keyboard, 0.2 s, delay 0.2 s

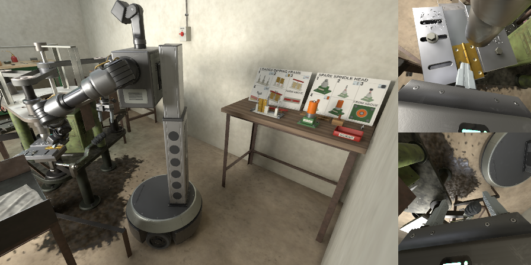R -667 568 1345, -4 99 -14, 97 0 -24, 81. L -930 654 1129, -61 76 20, 32 0 95, 0. Base. Camera 1330, 0 44 90, 100 0 0

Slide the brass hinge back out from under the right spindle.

L> a4 f7
